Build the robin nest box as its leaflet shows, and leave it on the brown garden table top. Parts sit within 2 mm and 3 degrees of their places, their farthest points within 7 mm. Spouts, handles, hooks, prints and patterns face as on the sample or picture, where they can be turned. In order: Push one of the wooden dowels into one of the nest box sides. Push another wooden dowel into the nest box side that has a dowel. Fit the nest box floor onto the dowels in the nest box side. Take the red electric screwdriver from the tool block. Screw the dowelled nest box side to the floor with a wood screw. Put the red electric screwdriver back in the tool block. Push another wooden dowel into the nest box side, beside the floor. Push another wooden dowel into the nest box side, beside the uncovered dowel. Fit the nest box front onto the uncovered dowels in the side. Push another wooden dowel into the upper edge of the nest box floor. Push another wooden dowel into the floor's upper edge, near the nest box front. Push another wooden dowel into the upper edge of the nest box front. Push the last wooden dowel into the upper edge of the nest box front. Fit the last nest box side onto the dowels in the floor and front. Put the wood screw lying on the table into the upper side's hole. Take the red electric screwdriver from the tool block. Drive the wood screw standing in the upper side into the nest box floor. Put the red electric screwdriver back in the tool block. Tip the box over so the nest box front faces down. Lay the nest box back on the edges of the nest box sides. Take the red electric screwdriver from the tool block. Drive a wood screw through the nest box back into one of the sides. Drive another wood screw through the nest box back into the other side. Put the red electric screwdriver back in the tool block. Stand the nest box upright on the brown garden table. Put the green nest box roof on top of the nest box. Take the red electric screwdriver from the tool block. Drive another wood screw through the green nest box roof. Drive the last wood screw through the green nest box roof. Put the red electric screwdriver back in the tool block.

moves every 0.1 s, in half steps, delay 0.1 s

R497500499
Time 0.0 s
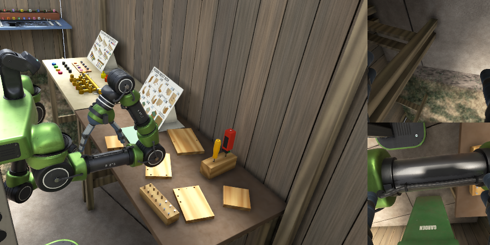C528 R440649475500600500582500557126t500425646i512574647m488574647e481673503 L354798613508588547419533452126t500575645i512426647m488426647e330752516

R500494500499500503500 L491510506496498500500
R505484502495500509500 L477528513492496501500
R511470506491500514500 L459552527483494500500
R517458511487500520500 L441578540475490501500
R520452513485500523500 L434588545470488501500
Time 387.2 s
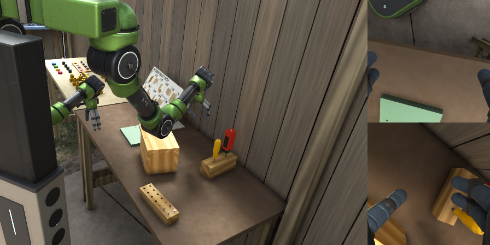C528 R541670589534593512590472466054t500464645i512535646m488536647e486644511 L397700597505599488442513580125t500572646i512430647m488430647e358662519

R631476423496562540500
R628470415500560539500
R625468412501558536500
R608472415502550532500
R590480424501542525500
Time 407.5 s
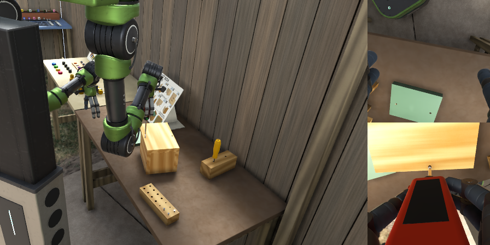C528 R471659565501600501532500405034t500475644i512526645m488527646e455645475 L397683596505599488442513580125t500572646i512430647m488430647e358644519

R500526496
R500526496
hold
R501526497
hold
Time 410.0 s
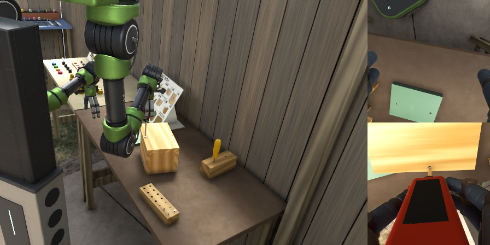C528 R471661565501600501533501406034t500475644i512526645m488527646e455645474 L397683596505599488442513580125t500572646i512430647m488430647e358644519

hold
hold
R501528497
hold
hold
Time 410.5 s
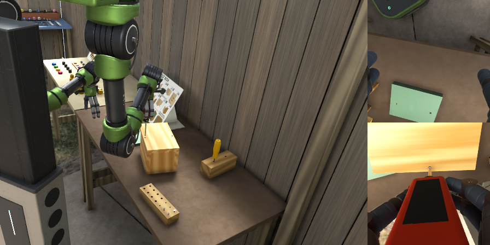C528 R471662565502600501533501406034t500475643i512526645m488527646e455645474 L397683596505599488442513580125t500572646i512430647m488430647e358644519

hold
hold
R501528497
hold
hold
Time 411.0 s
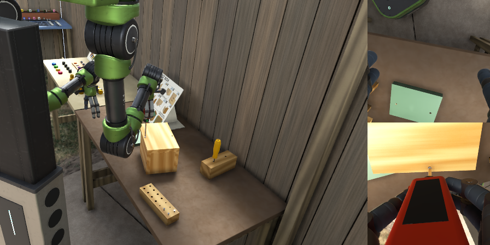C528 R471662565501600501533501406034t500475643i512526645m488527646e455645474 L397683596505599488442513580125t500572646i512430647m488430647e358644519

hold
R500528496
hold
hold
hold
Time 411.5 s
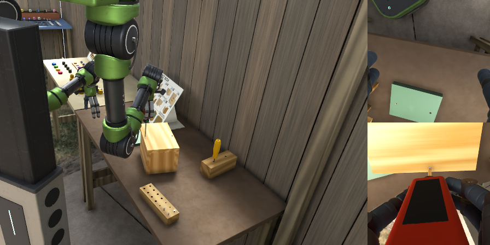C528 R471662565501600501533501406034t500475643i512526645m488527646e455645474 L397683596505599488442513580125t500572646i512430647m488430647e358644519

R499528498
hold
hold
hold
R501528497
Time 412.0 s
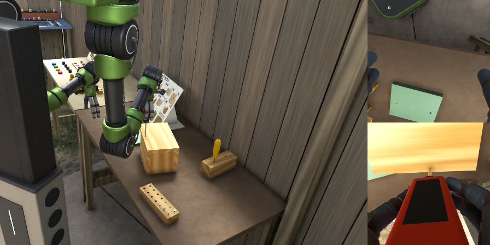C528 R471663565502600501533501406034t500475643i512526645m488527646e455645474 L397683596505599488442513580125t500572646i512430647m488430647e358644519

hold
hold
hold
hold
R501528497
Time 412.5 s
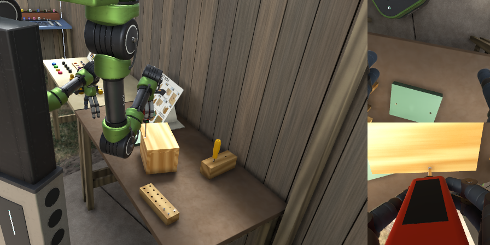C528 R471663565501600501533501406034t500475643i512526645m488527646e455645473 L397683596505599488442513580125t500572646i512430647m488430647e358644519

hold
hold
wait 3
R500528496
hold
hold
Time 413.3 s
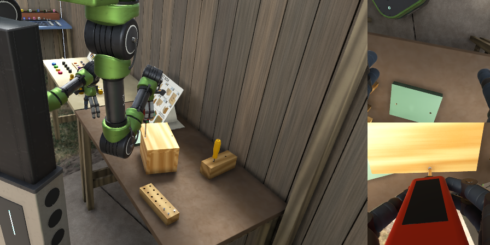C528 R471663565501600501534501406034t500475643i512526645m488527646e455645473 L397683596505599488442513580125t500572646i512430647m488430647e358644519

hold
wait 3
R501506497499506503500
R503482497
R505454491497508503500
R509432479496508501500
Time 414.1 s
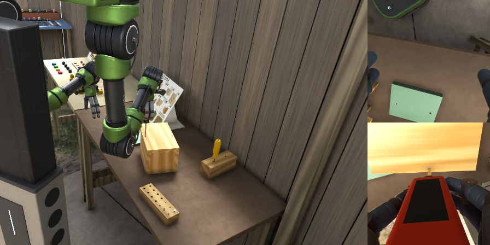C528 R472663565501600501533500406035t500474644i512526646m488526646e455645473 L397683597505599488442513580125t500572646i512430647m488430647e358644519

R515432456491506499500
R523454427486504497500
R535476398480502497500
R545490379476504499500
R553496367474506504500
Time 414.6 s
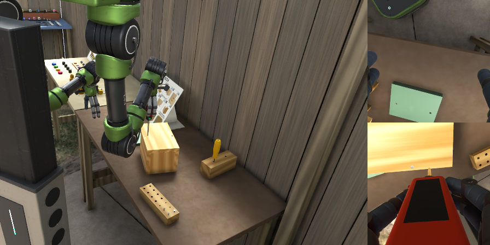C528 R476654554502600493530493405035t500474644i512526646m488526646e456645474 L397683597505599488442513580125t500572646i512430647m488430647e358644519

R558498363475510508500
R572500366485518512500
R586502374497528514500
R596508378506536515500
R598514378511540517500
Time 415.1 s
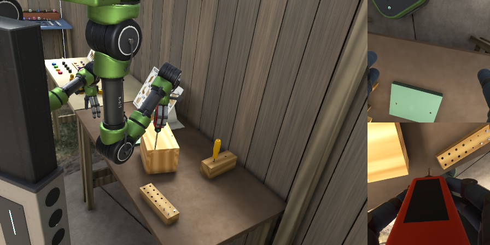C528 R490654530494598483520485403035t500474644i512526646m488526646e453645467 L397683597505599488442513580125t500572646i512430647m488430647e358644519

R590524374513540516500
R579532368515538516500
R560540363515536511500
R541546359515532505500
R517554358513528499500
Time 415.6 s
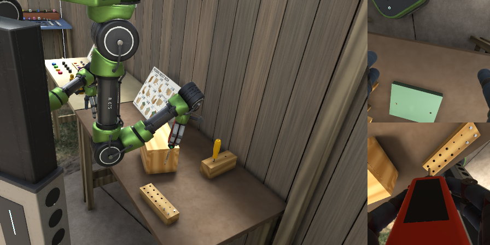C528 R506659506480598496496495400035t500474644i512526646m488526646e447645463 L397683597505599488442513580125t500572646i512430647m488430647e358644519

R498560357510526492500
R476564361505522481500
R460566370499520470500
R449564393494514468500
R446562418488508470500
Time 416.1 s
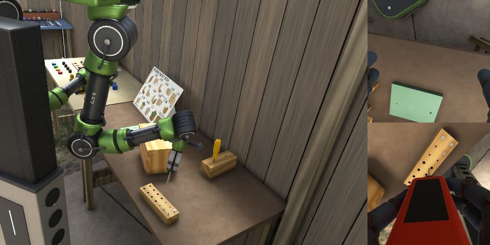C528 R506671480489599504480502402035t500474644i512526646m488526646e429642468 L397683597505599488442513580125t500572646i512430647m488430647e358644519

R459558450
R476554471
R490540487496500495500
hold
hold
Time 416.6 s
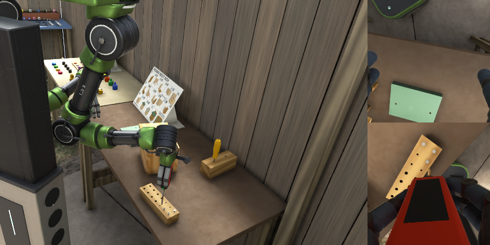C528 R500681472500600500478500402035t500474644i512526646m488526646e414637477 L397683597505599488442513580125t500572646i512430647m488430647e358644519

hold
hold
hold
R502502499
R504508500499498498500
R508512499
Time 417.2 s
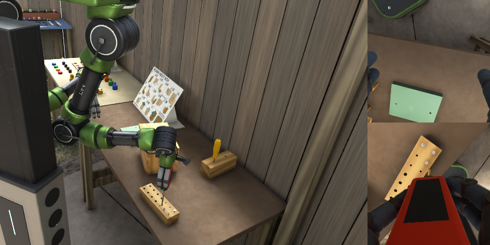C528 R500682472500600500478500402035t500474644i512526646m488526646e414636477 L397683597505599488442513580125t500572646i512430647m488430647e358644519

R509514501501496497500
R508516499
R506516500
R502518499
R502516499
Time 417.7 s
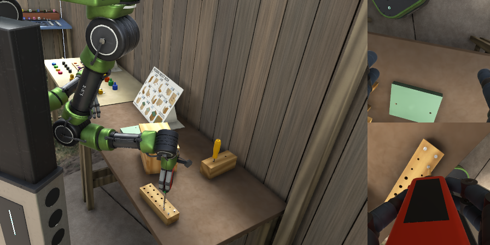C528 R502686472501600500480500402035t500474644i512526646m488526646e414637476 L397683597505599488442513580125t500572646i512430647m488430647e358644519

R499512498
hold
R497504499
R499498498
R499486498
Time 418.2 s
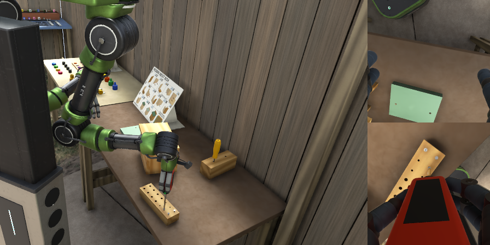C528 R502687472502600500480500402035t500474644i512526646m488526646e415637476 L397683597505599488442513580125t500572646i512430647m488430647e358644519

R499476498
R499464498
R497456499
R497446499
R499442498
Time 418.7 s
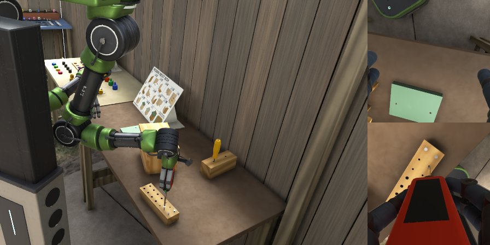C528 R502683472501600500480500402035t500474644i512526646m488526646e415637476 L397683597505599488442513580125t500572646i512430647m488430647e358644519

R499454498
hold
hold
hold
hold
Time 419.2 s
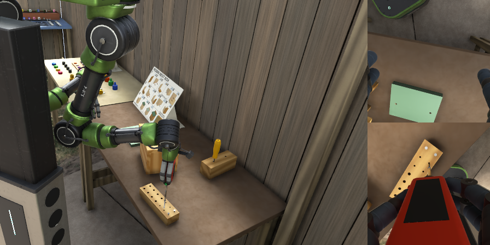C528 R502676472501600500480500402035t500474644i512526646m488526646e416637475 L397683597505599488442513580125t500572646i512430647m488430647e358644519

hold
R501478502503500501500
R507458512505498502500
R522442539514496509500
R533436569524494516500
R539430594528490521500
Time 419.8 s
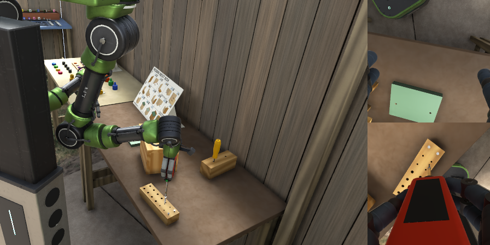C528 R503671474500600502480502402035t500474644i512526646m488526646e419639474 L397683597505599488442513580125t500572646i512430647m488430647e358644519

R536426608526484522500
R528424616518480519500
R520422621511476513500
R509426627503474507500
R503432634497474503500
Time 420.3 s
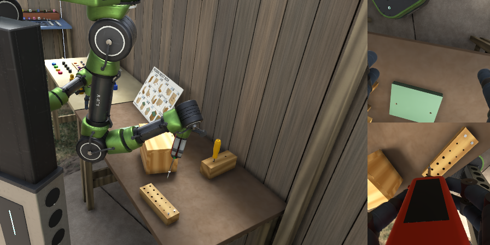C528 R509658494486598515489513401035t500474644i512526646m488526646e438644465 L397683597505599488442513580125t500572646i512430647m488430647e358644519

R495442640491474499500
R492454643486476497500
R487466647481478495500
R486474650477482492500
R486482650481488490500
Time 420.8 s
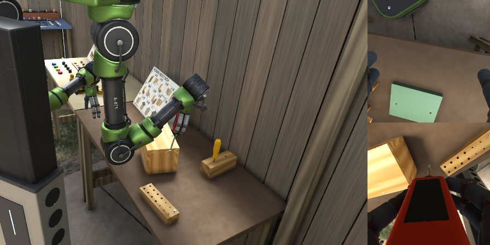C528 R509648520484599505506506400035t500474644i512526646m488526646e457645468 L397683597505599488442513580125t500572646i512430647m488430647e358644519

R490486650489494487500
R491488647496500484500
R493488647500504485500
R492488645504506483500
R492488643507506484500
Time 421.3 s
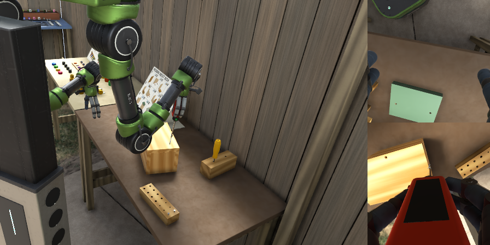C528 R507646548491600496511497401035t500474644i512526646m488526646e468643483 L397683597505599488442513580125t500572646i512430647m488430647e358644519

R490496628507506484500
R489504608508506486500
R492520572
R494530539
R497528514
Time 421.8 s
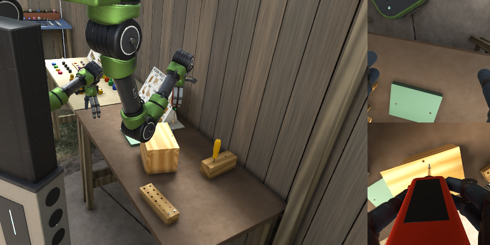C528 R505646572500600499507499400035t500474644i512526646m488526646e470639494 L397683597505599488442513580125t500572646i512430647m488430647e358644519

hold
hold
R499498498502500499500
hold
hold
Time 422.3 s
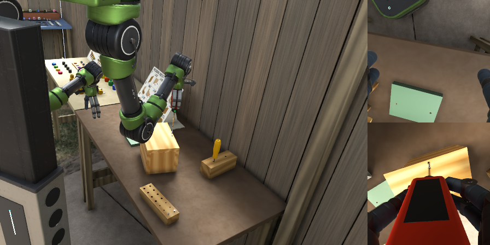C528 R505650574501600500506500400035t500474644i512526646m488526646e468640493 L397683597505599488442513580125t500572646i512430647m488430647e358644519

hold
hold
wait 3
R499502496
R500510496
R500516496
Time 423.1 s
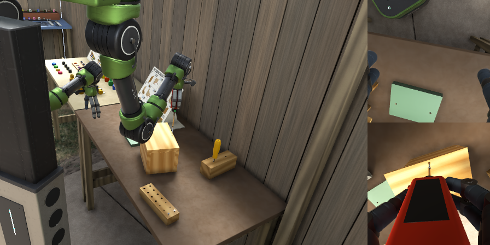C528 R505650574501600500506500400035t500474644i512526646m488526646e468640493 L397683597505599488442513580125t500572646i512430647m488430647e358644519

R500518496
R499520498502500499500
R497520499
R497524499
R497524499
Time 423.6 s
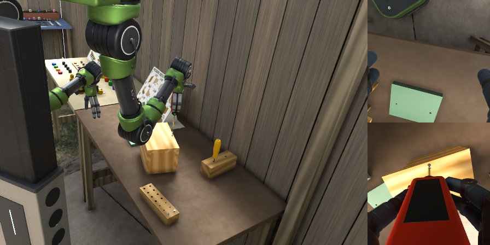C528 R505654574501600501506501400035t500474644i512526646m488526646e467641491 L397683597505599488442513580125t500572646i512430647m488430647e358644519

R497526499
R497524499
R497524499
R497528497
hold
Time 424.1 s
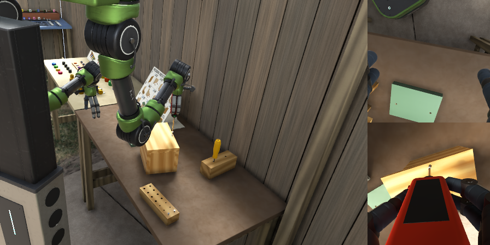C528 R505658574501600502506502400035t500474644i512526645m488526646e466641490 L397683596505599488442513580125t500572646i512430647m488430647e358644519

R500524496
hold
hold
R500522496
hold
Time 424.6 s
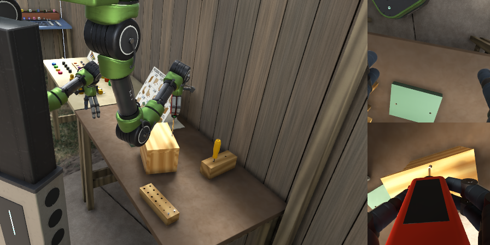C528 R505658574502600502506502400035t500475643i512526645m488527646e466641489 L397683597505599488442513580125t500572646i512430647m488430647e358644519

hold
hold
R499524498
R499526498
R499526496
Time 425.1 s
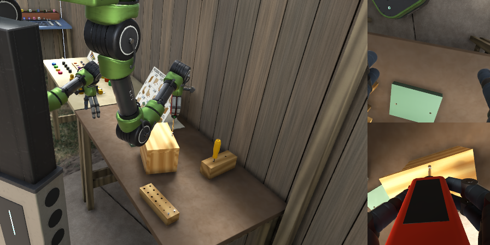C528 R505658574501600501507501400035t500475643i512527645m488527646e467641490 L397683596505599488442513580125t500572646i512430647m488430647e358644519

R500526496
R500528496
hold
R500528496
hold
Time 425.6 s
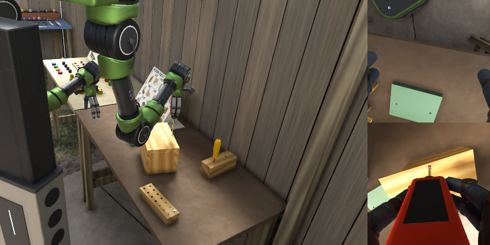C528 R505659574502600501507501400035t500475643i512527645m488527646e466641489 L397683596505599488442513580125t500572646i512430647m488430647e358644519

R500528496
hold
R501528497
R499528498
R499528498
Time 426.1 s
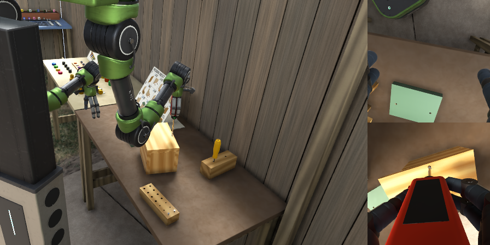C528 R505659574501600501507501400035t500475643i512526645m488527646e466642489 L397683596505599488442513580125t500572646i512430647m488430647e358644519

R499528496
hold
hold
hold
R501526497
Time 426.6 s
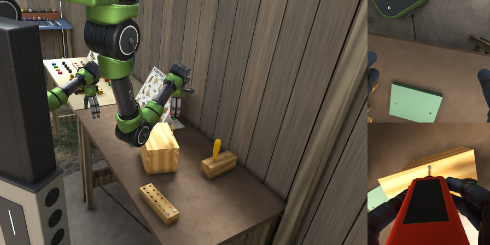C528 R505660574502600501507501400035t500475643i512526645m488527646e466642489 L397683596505599488442513580125t500572646i512430647m488430647e358644519

hold
hold
hold
hold
R499526496
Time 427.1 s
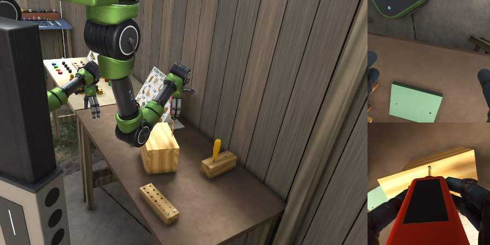C528 R505660574501600501507501400035t500475643i512526645m488527646e466642489 L397683596505599488442513580125t500572646i512430647m488430647e358644519

R499528496
hold
R500528496
R501528497
R501530497
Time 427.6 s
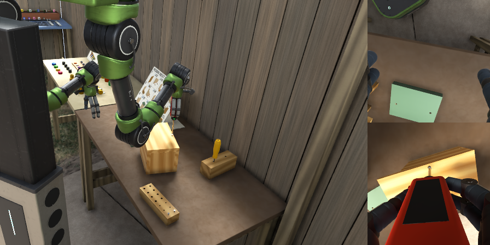C528 R505661574502600501507501400035t500475643i512526645m488527646e466642489 L397683596505599488442513580125t500572646i512430647m488430647e358644519

hold
hold
hold
R499530496
hold
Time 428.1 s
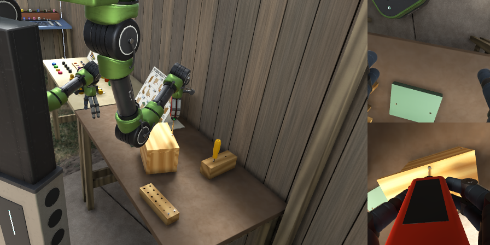C528 R505661574501600501507501400035t500475643i512526645m488527646e466642489 L397683596505599488442513580125t500572646i512430647m488430647e358644519

hold
R500530496
hold
hold
R501530497
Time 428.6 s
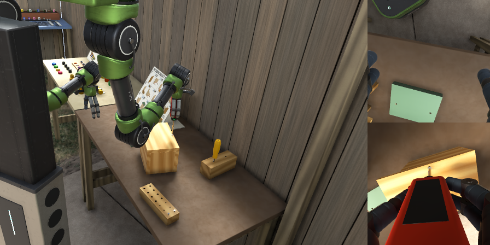C528 R505661574502600501508501400035t500475643i512526645m488527646e466642488 L397683596505599488442513580125t500572646i512430647m488430647e358644519

hold
hold
hold
R499530498
hold
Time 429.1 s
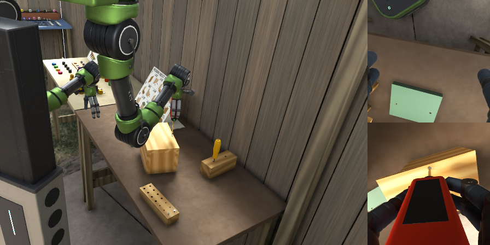C528 R505662574501600501508501400035t500475643i512526645m488527646e466642488 L397683596505599488442513580125t500572646i512430647m488430647e358644519

hold
R500530496
hold
hold
hold
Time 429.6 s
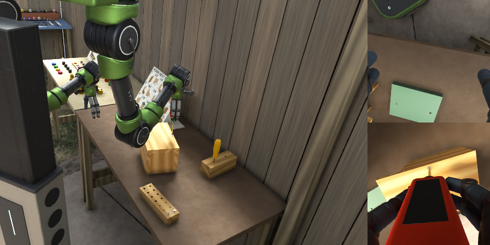C528 R505662574502600501508501400035t500475643i512526645m488527646e466642488 L397683596505599488442513580125t500572646i512430647m488430647e358644519

R501530497
hold
hold
hold
hold
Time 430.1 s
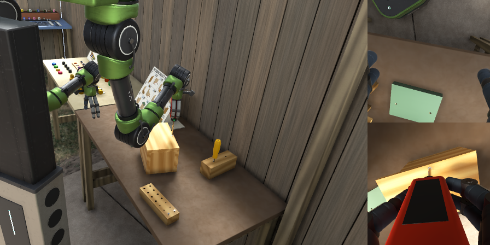C528 R505663574501600501508501400035t500475643i512526645m488527646e466642488 L397683596505599488442513580125t500572646i512430647m488430647e358644519

R499530496
hold
hold
hold
R501530497
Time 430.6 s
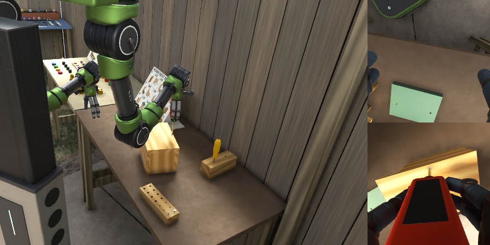C528 R505663574502600501508501400035t500475643i512526645m488527646e466642488 L397683596505599488442513580125t500572646i512430647m488430647e358644519

hold
hold
hold
hold
R500530496
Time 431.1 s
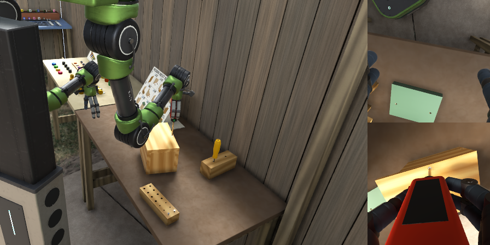C528 R505663574502600501508501400035t500475643i512526645m488527646e466642488 L397683596505599488442513580125t500572646i512430647m488430647e358644519

hold
hold
R501508497
R503484497498506501500
R509456494
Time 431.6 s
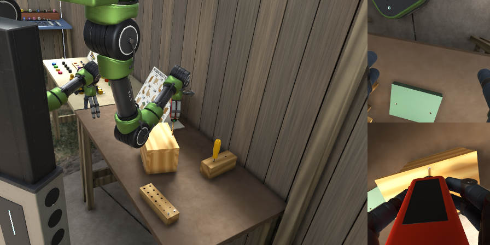C528 R505663574502600501509501400035t500475643i512526645m488527646e466642488 L397683596505599488442513580125t500572646i512430647m488430647e358644519

R519434488499506498500
R543436472501500491500
R567460457499494487500
R579486450500488483500
R579500454500488485500
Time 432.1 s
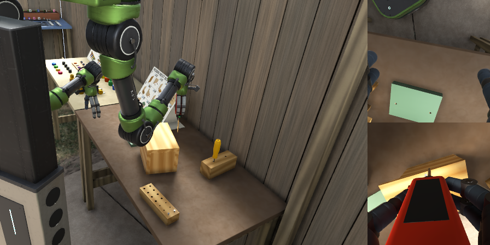C528 R512655570505600501508500400035t500475643i512526646m488527646e468641489 L397683597505599488442513580125t500572646i512430647m488430647e358644519

R557504469500490489500
hold
R512500493499498496500
hold
hold
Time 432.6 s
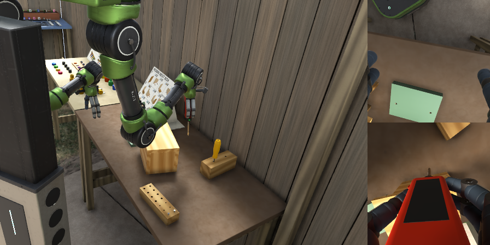C528 R522656566511599501513499401035t500475643i512526646m488527646e470641488 L398683597505599488442513580125t500572646i512430647m488430647e358644519

hold
hold
hold
hold
R497498499
R497498499
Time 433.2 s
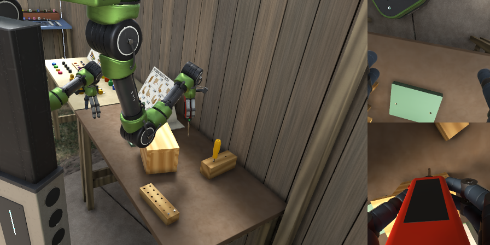C528 R522656566511599501513499401035t500475643i512526646m488527646e470641488 L397683597505599488442513580125t500572646i512430647m488430647e358644519

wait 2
R497502499 L497504499
R497514499e501516504 L497516499e501516504
R497532499e501534502 L497536499e501534504
R497552497e500550500 L497554497e501550502
R497562499e499558498 L499564498e501556502
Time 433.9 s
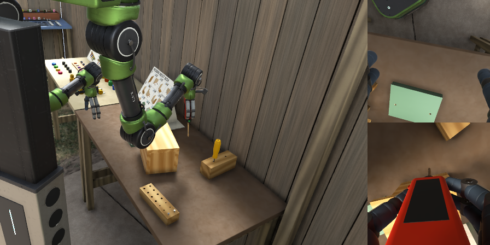C528 R521658566511599501513499401035t500475643i512526646m488527646e470643488 L397685597505599488442513580125t500572646i512430647m488430647e358646519

R497564499e499558498 L499566498e501558502
R499560498e501558502 L499562498e501558504
R499552496e503558503 L497554497e501558504
R499540496e505554507 L497542497e504556505
hold
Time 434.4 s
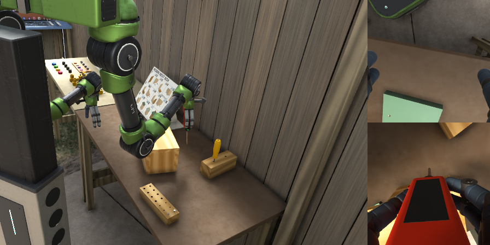C528 R521670566511599501513499401035t500475643i512526646m488527646e470654487 L397697597505599488442513580125t500572646i512430647m488430647e358657519

R497508499
hold
hold
R501502491498494494500
R504504483496488489500
